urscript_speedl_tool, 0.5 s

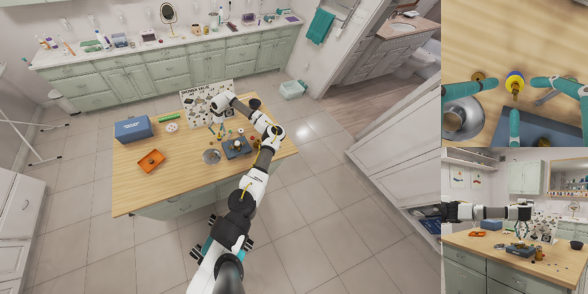R -13 881 662, 0 100 0, 99 0 15, 53, tips 0 -33 199, 29 17 200, -29 17 200. Base. Head -59 58. Camera 1838, 0 85 52, 100 0 0

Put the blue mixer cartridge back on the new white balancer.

speedl(in_tool([0.000, 0.001, 0.077, 0.00, 0.00, 0.00]), a=5)
rq_move(202)
set_thumb([0.000, 0.013, 0.000])
set_index([-0.012, -0.008, 0.000])
set_middle([0.014, -0.007, 0.000])
set_base([0.000, 0.000, 0.000])
set_head([0.00, 0.00])
